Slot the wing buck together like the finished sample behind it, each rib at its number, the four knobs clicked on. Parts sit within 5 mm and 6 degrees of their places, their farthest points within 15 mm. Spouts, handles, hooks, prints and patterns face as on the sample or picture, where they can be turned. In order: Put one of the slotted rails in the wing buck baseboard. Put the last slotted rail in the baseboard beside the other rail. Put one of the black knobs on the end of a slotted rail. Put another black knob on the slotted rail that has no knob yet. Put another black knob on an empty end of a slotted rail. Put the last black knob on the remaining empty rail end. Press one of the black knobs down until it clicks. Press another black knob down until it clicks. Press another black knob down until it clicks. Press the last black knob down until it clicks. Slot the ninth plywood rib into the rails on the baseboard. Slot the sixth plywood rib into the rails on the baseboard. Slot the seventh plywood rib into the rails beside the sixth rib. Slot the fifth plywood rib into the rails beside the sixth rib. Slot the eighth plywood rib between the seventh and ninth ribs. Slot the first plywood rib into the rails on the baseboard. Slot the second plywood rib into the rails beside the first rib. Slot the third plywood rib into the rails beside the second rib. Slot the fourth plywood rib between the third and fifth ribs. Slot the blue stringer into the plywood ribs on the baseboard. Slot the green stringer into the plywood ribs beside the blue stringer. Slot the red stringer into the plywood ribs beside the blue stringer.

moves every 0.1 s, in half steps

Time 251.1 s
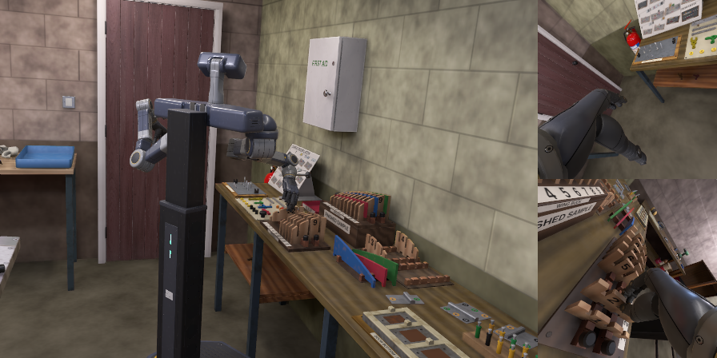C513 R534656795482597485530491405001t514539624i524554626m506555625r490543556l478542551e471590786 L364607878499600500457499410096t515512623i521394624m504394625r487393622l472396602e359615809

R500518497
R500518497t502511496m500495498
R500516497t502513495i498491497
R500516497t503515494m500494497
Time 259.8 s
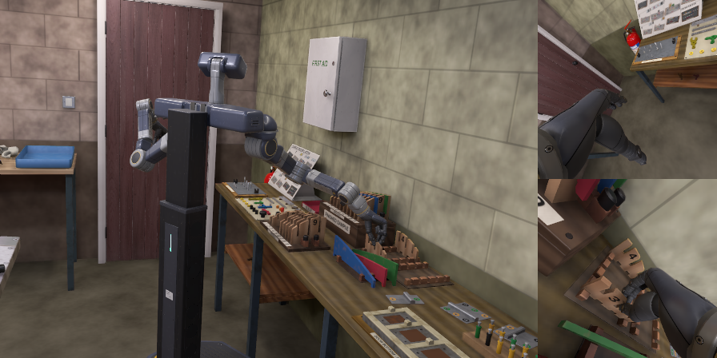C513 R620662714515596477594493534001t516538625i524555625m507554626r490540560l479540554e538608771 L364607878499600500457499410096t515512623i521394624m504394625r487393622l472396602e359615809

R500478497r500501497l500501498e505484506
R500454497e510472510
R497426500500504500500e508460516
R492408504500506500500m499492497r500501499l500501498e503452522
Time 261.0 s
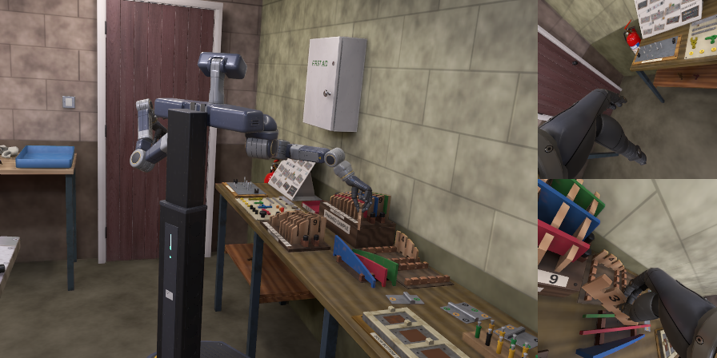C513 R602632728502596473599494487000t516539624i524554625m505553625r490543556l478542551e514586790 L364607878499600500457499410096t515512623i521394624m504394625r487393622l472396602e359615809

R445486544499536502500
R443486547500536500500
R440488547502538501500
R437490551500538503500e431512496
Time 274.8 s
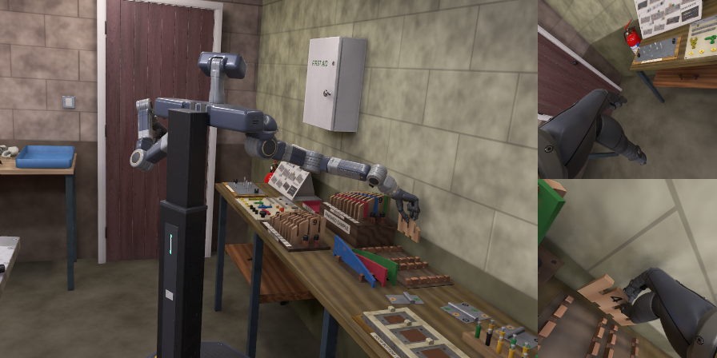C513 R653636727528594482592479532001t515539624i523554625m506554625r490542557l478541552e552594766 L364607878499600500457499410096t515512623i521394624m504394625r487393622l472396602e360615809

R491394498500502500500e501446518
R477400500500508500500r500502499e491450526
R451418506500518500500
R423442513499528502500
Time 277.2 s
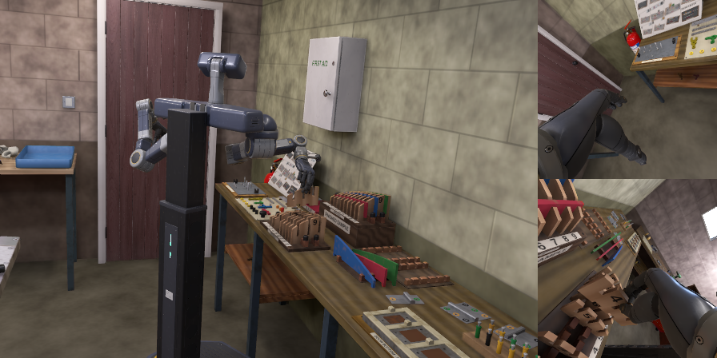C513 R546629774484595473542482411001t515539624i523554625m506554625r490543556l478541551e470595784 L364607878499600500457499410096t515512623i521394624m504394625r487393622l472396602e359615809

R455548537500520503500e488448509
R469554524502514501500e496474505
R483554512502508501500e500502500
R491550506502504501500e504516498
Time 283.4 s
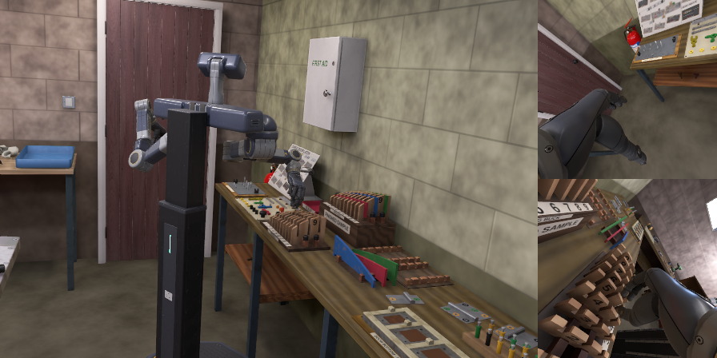C513 R538646779480595475540485410017t515531625i523563625m506563625r490540566l479539560e466592783 L362608875499600499458499409096t515512623i521394624m504394625r487393622l472396602e358615807

B468490521
B458486527
R498496489 B451484532
B445482536
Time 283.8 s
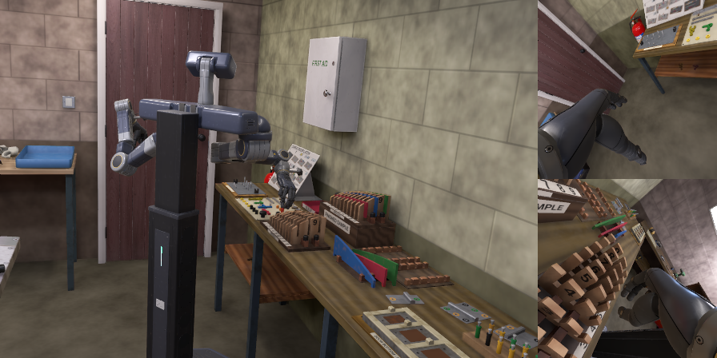C513 R526645767483595474548485413017t515531625i523563625m506563625r490540566l479539560e455592767 L342607847499600500466499406096t515512623i521394624m504394625r487393622l472396602e346615782

B441480539
B439479541
B439479541
B441480539
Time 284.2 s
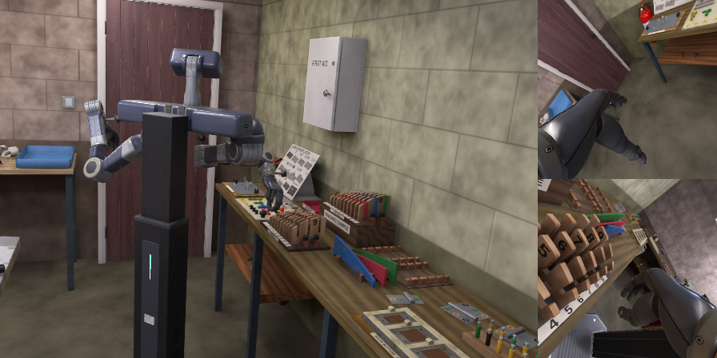C513 R512645750486595472558485420017t515531625i523563625m506563625r490540566l479539560e442592742 L319607807500600499478499402096t515512623i521394624m504394625r487393622l472396602e331615744

B445482536
B451484533
B458486528
B467489522
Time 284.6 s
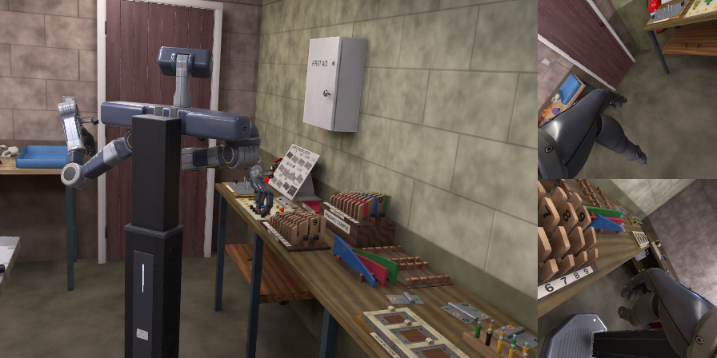C513 R502645736489595471566485426017t515531625i523563625m506563625r490540566l479539560e433592720 L305607774500600500488500401096t515512623i521394624m504394625r487393622l472396602e323615710

B477493515
B488497508
hold
hold
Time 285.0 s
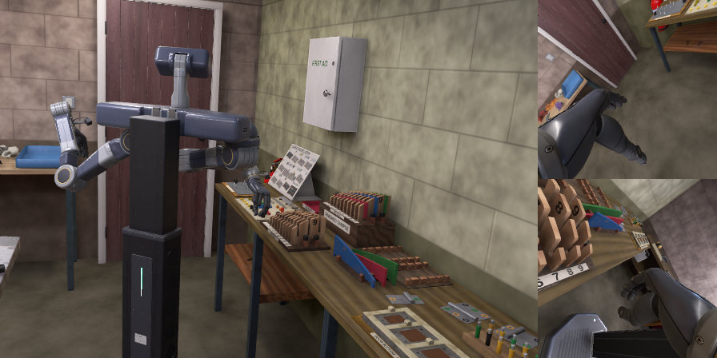C513 R500645733490595471567485427017t515531625i523563625m506563625r490540566l479539560e431592713 L302607767500600500490500401096t515512623i521394624m504394625r487393622l472396602e321615701

R502502504
hold
hold
hold
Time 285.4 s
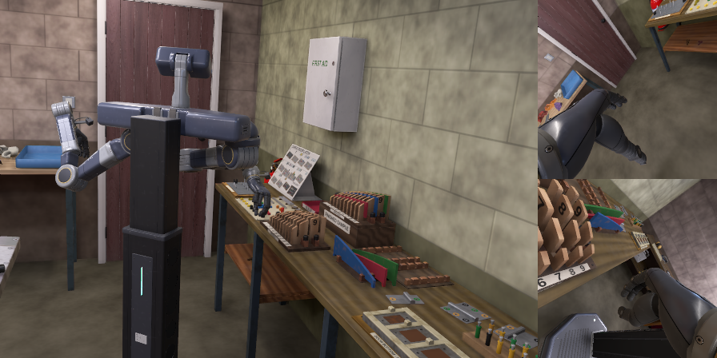C513 R500645733489595470567485427017t515531625i523563625m506563625r490540566l479539560e431592714 L302607767500600499490499401096t515512623i521394624m504394625r487393622l472396602e321615701

hold
hold
hold
hold
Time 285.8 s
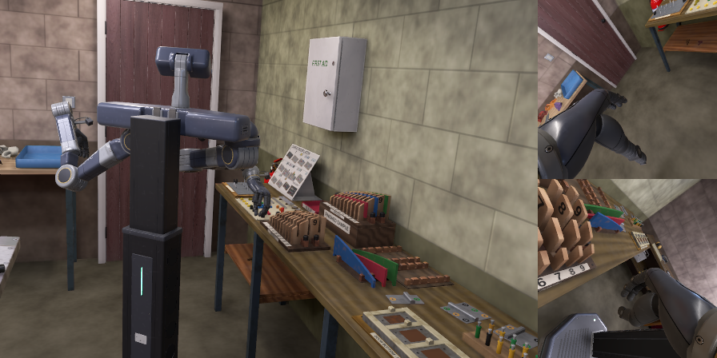C513 R500646733489595470567485427017t515531625i523563625m506563625r490540566l479539560e431592714 L302607768500600499490499401096t515512623i521394624m504394625r487393622l472396602e321615701

R502478497
R508460496502498501500
R542466497504492501500
R578480499507486500500e523496522
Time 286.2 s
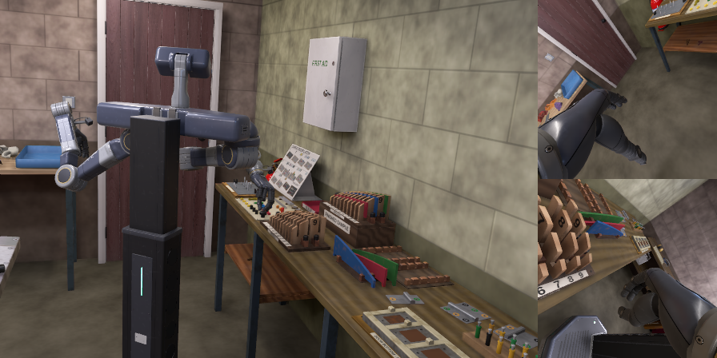C513 R506639733490596472570487430017t515531625i523563625m506563625r490540566l479539560e432590715 L302607767500600499490499401096t515512623i521394624m504394625r487393622l472396602e321615701

R599492501507482500500e534496531
R603498502510482500500e540498533
R603500499510482500500e542500531
R602500497510480500500e550502533
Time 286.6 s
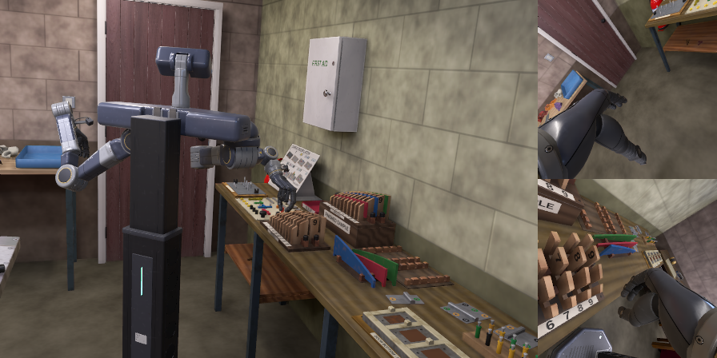C513 R529639734493597477579492440017t515531625i523563625m506563625r490540566l479539560e441589722 L303607768500600499490499401096t515512623i521394624m504394625r487393622l472396602e321615701

R602500497509480502500e553498532
R604500498509478502500e556494532
R604502495512478501500e562492531
R603504492513478502500e566488529
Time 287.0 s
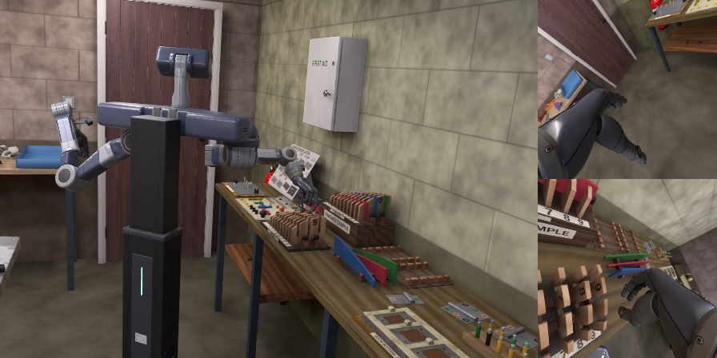C513 R551639734494598483588497452017t515531625i523563625m506563625r490540566l479539560e454588730 L302607768500600499490499401096t515512623i521394624m504394625r487393622l472396602e321615701

R604504488512476504500e574482528
R603506482512474504500e579478524
R601508475514472505500e584470521
R598510469514470505500e591468515
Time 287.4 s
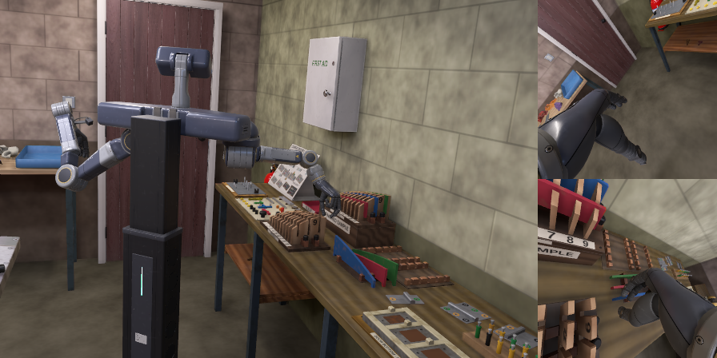C513 R573640730492599490596505471017t515531625i523563625m506563625r490540566l479539560e472583735 L302607768500600499490499401096t515512623i521394624m504394625r487393622l472396602e321615701

R590512460512470507500e596462509
R577514450514468508500
R560518440513466510500
R543522429513468510500
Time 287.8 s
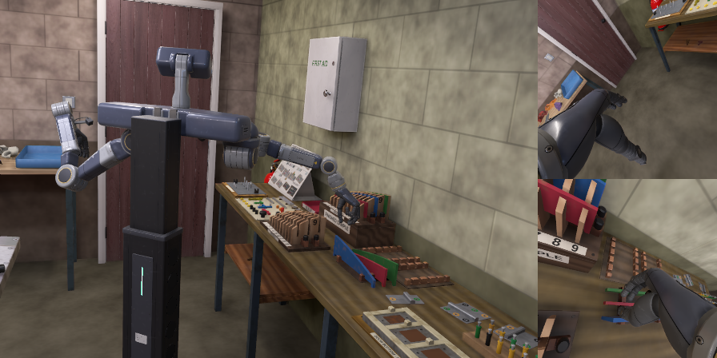C513 R589644719487599496599513495017t515531625i523563625m506563625r490540566l479539560e493574736 L302607767500600499490499401096t515512623i521394624m504394625r487393622l472396602e321615701

R524524418513468510500
R510524410510468510500e585476473
R501526408509466512500e588484466
R500528410508468513500
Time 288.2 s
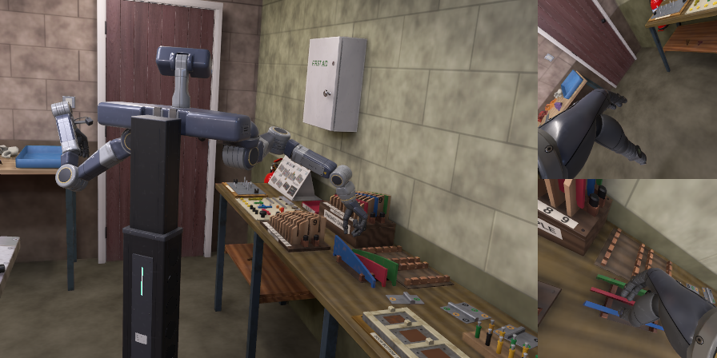C513 R590650700478598500596521520017t515531625i523563625m506563625r490540566l479539560e513569730 L302607767500600499490499401096t515512623i521394624m504394625r487393622l472396602e321615701

R500526420506472512500
R499524434504476508500
R498524459504486505500
R497524480500494503500e522512484
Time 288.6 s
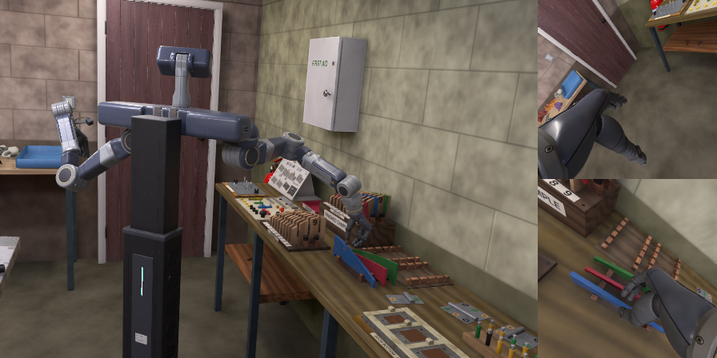C513 R590655688473596500590526534017t515531625i523563625m506563625r490540566l479539560e526572722 L303607767500600499490499401096t515512623i521394624m504394625r487393622l472396602e321615701

R499514494
R500502497500500500500
hold
hold
hold
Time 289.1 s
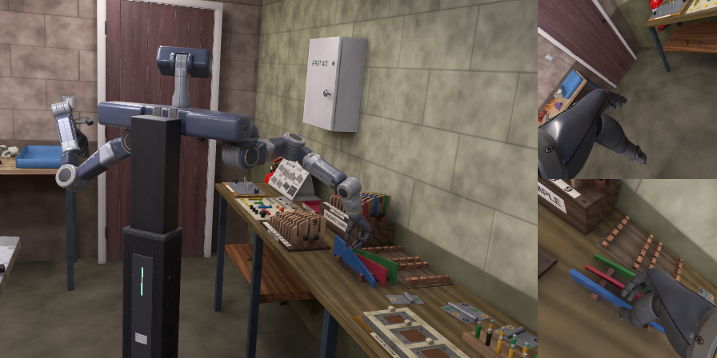C513 R590656688473596499590526534017t515531625i523563625m506563625r490540566l479539560e527573721 L303607767500600499490499401096t515512623i521394624m504394625r487393622l472396602e321615701

R500514497
R499528494
R499530494
R501526498
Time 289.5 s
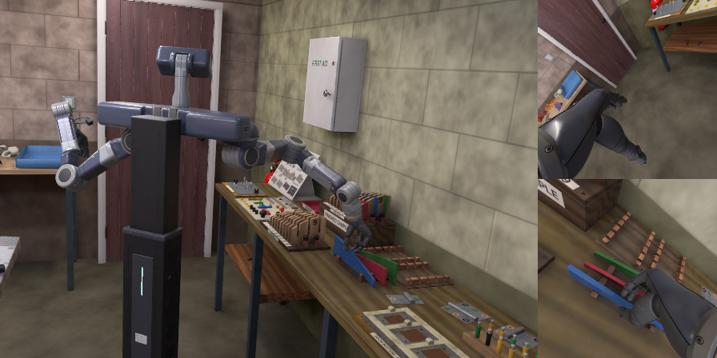C513 R590661687473596499590526534017t515531625i523563625m506563625r490540566l479539560e528576721 L303607767500600499490499401096t515512623i521394624m504394625r487393622l472396602e321615701

R501516498
hold
hold
Rt500504500i500497501m500496501
Rt500505500
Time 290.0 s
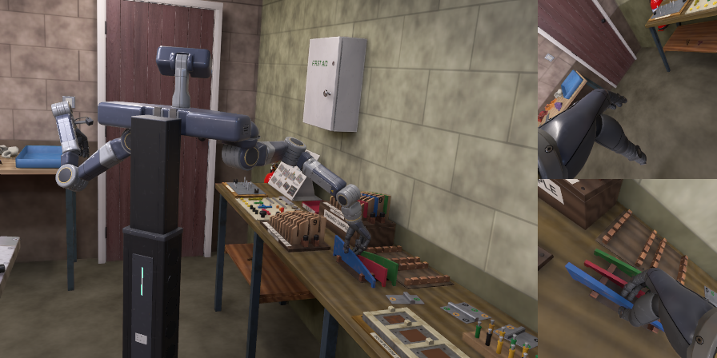C513 R590663687472596499590526534016t515532625i523563625m506563625r490540566l479539560e528577720 L303607767500600499490499401096t515512623i521394624m504394625r487393622l472396602e321615701

Rt500505500i500496500m500495500
Rt500505500i500494500m500494500
Rt500505500i500494500m500494500
Rt500500499i500494499m500499499
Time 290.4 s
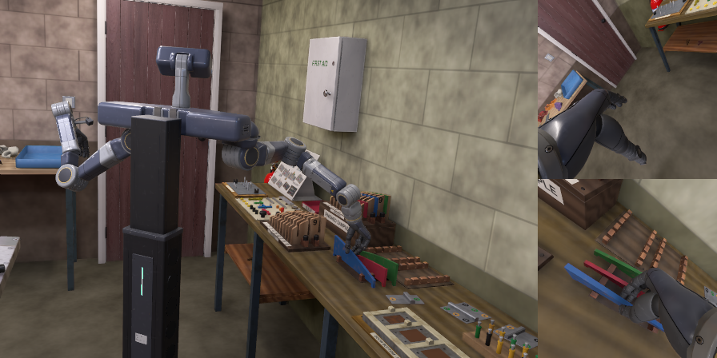C513 R590663687473596499590526534007t515535625i524557626m506557627r490540566l479539560e528577721 L303607767500600499490499401096t515512623i521394624m504394625r487393622l472396602e321615701

Rt501508497i500498498m500497497
Rt501514495i499496498m500495497r500500497l500500498
Rt502519493i498494497m500492496l501500497
Rt502517494i498492497r500500497
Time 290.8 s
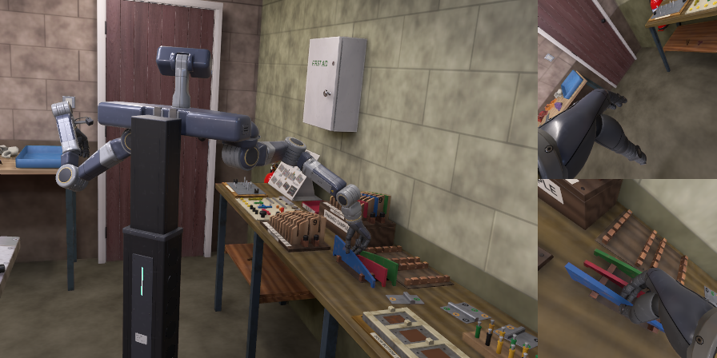C513 R590663687473596499590526534005t515537624i524558626m507557625r490540564l479539558e528577721 L303607767500600499490499401096t515512623i521394624m504394625r487393622l472396602e321615701

Rr500500497l501501497
Rr500500497
Rr500500497l500500498
R498496499m499492497r500500497l500500498
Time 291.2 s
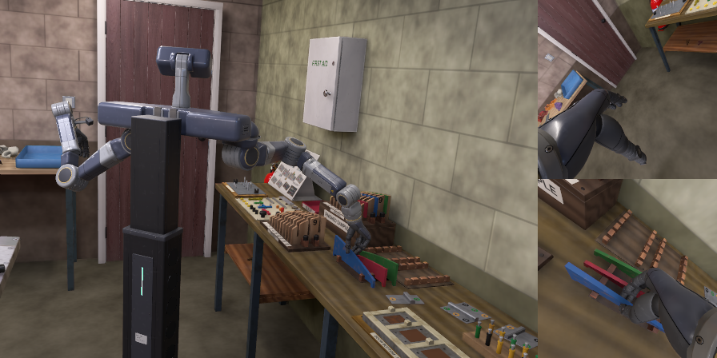C513 R590663687473596499590526534005t515537624i524557625m507557625r491540561l479540555e528577721 L303607767500600499490499401096t515512623i521394624m504394625r487393622l472396602e321615701

R500476497e498480503
R498450499500498500500r500501497l500501498e495468506
R493424500500494500500e490454507
R488408506500488500500e483444510
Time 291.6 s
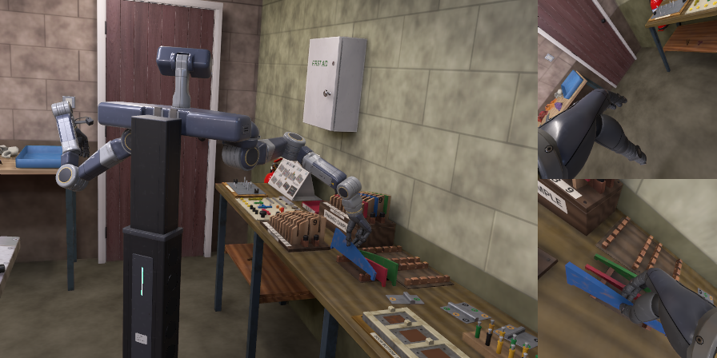C513 R589653688473596499590526536004t515538624i524557625m507557626r491541557l479541552e527570722 L303607767499600499490499401096t515512623i521394624m504394625r487393622l472396602e321615701

R480422513502476501500t502515495m499491496r499501499l500501499
R472450517502466501500
R468472519502462501500
R470484520503462502500r500502499
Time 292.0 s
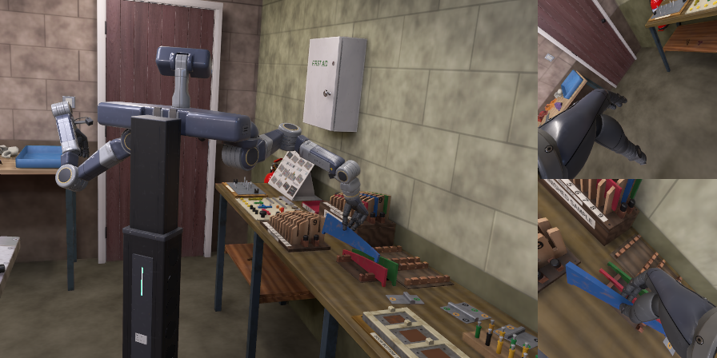C513 R584641691474596493579525556004t515538624i524557625m506557626r490541557l478542552e523563723 L302607767500600499490499401096t515512623i521394624m504394625r487393622l472396602e321615701

R470486520503462502500e489486504
R470488517503462502500e489482504
R467488518503464502500
R468486519502464501500
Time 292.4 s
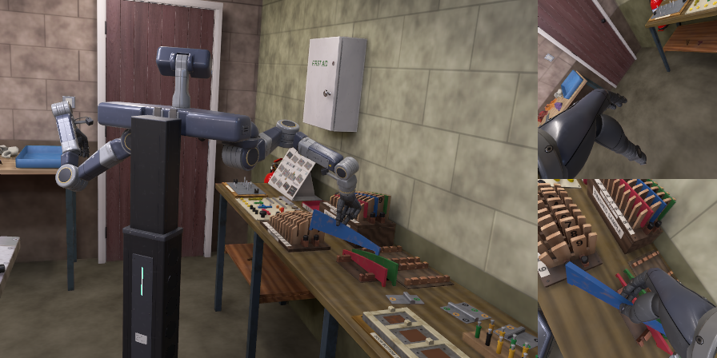C513 R577638696475596488560525576004t515538624i524557625m506557626r490543556l478542551e521560724 L303607767500600499490499401096t515512623i521394624m504394625r487393622l472396602e321615701

R468486519500462503500
R468488519500462503500
R470488520502462501500e486490505
R471486518503464502500e482484507
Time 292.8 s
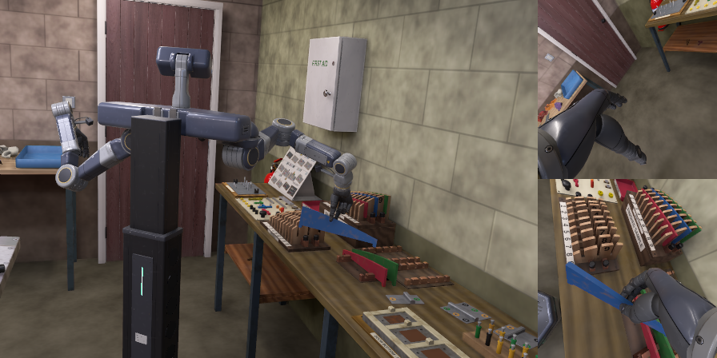C513 R570635700479596481535525590004t515538624i524557625m506557626r490543556l478542551e517559726 L303607768500600499490499401096t515512623i521394624m504394625r487393622l472396602e321615701

R470486520502464504500e482490507
R470488520500462503500e481496508
R472490521500462503500e481496508
R475490524500462503500
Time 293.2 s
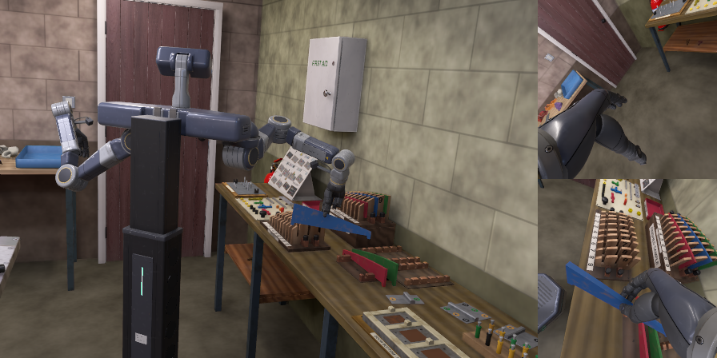C513 R564633705483596476507525596004t515538624i524557625m506557626r490543556l478542551e513557728 L302607767500600499490499401096t515512623i521394624m504394625r487393622l472396602e321615701

R475490526500464503500
R475490526500464503500
R475490526500464503500
R477492528500462503500e477496508
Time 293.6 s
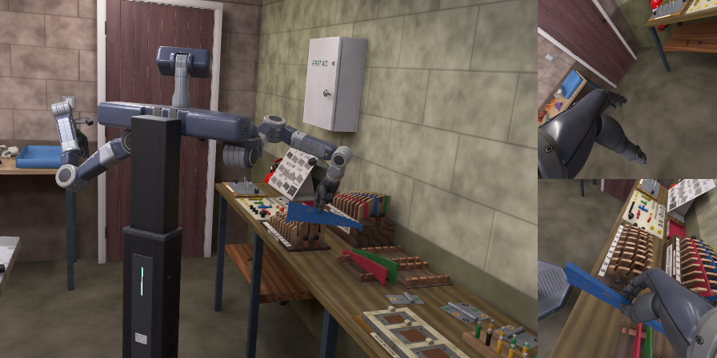C513 R558631711489595472480525595004t515538624i524557625m506557626r490543556l478542551e507557730 L302607767500600499490499401096t515512623i521394624m504394625r487393622l472396602e321615701

R478492529500462503500e478494506
R480492530500464503500e478496506
R482494531500464503500e477500508
R483494532500462503500e480502507
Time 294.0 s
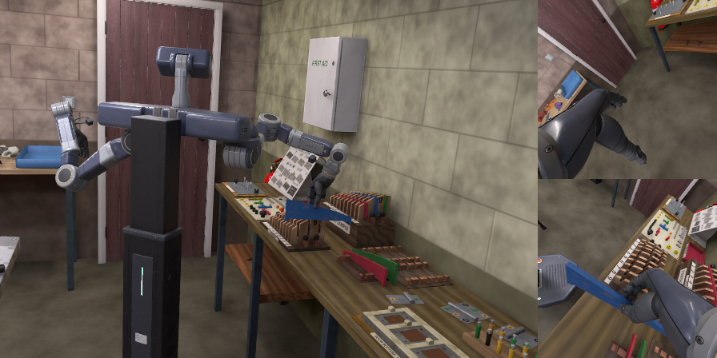C513 R554629718496595470453525585004t515538624i524557625m506557626r490543556l478542551e503557732 L302607767500600499490499401096t515512623i521394624m504394625r487393622l472396602e321615701

R484496535500462503500e480506507
R484496535499464502500e481504506
R486496535499464502500e482500504
R485496536499462502500
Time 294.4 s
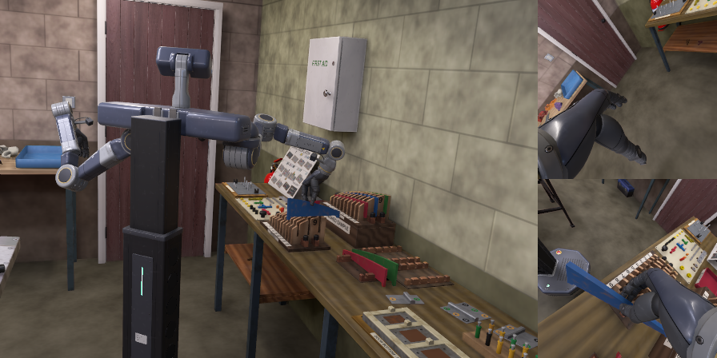C513 R551629727503595469431525568004t515538624i524557625m506557626r490543556l478542551e498557733 L302607768500600499490499401096t515512623i521394624m504394625r487393622l472396602e321615701

R487496538499462502500
R489498539499464502500
R490498540500464503500
R492500541499464502500e496496499
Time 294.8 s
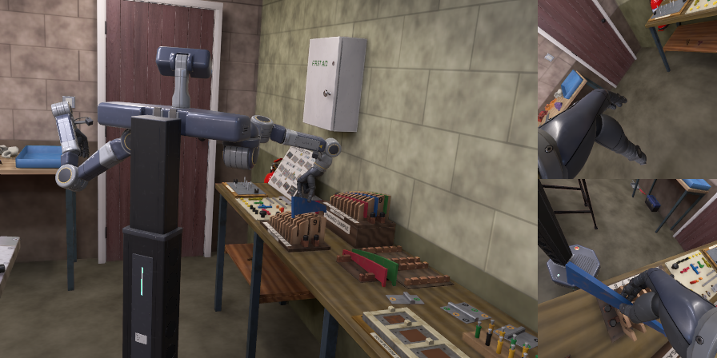C513 R548628736511595470414524545004t515538624i524557625m506557626r490543556l478542551e495559734 L302607768500600499490499401096t515512623i521394624m504394625r487393622l472396602e321615701

R492500541499462502500e500488497
R492498541500462500500e500496500
R492498541500464500500e500508503
R492500541499464502500t502514495m499490495l500500499e503514502
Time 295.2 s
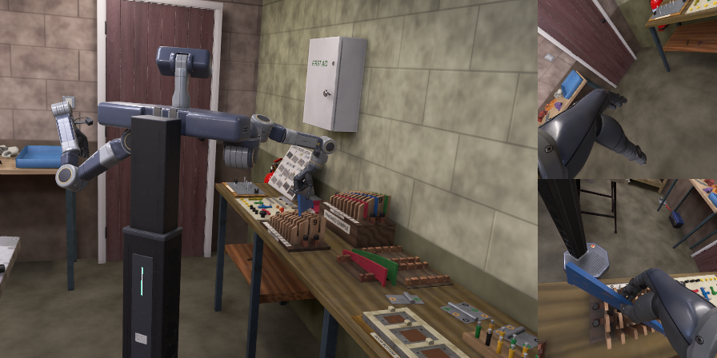C513 R546628746519594473405524519004t515538624i524557625m506557626r490543556l478542551e495559734 L302607767500600499490499401096t515512623i521394624m504394625r487393622l472396602e321615701

R492498541499462502500
R495498541497462500500
R492500541498464499500
R493500540500464500500
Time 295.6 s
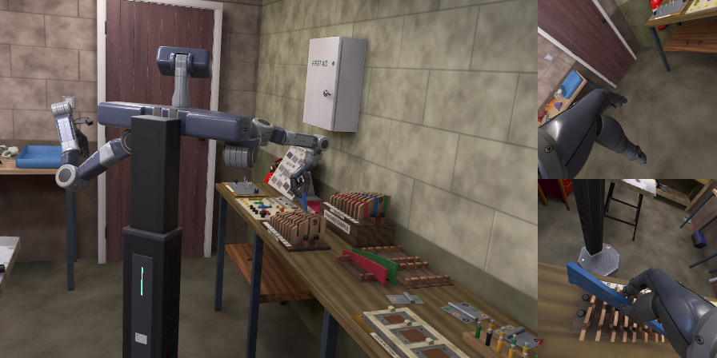C513 R545628756526594478403524490004t515538624i524557625m506557626r490543556l478542551e495562735 L302607768500600499490499401096t515512623i521394624m504394625r487393622l472396602e321615701

R491502538499464502500
R492508537498466499500
R496526529500472500500
R497544520500480500500
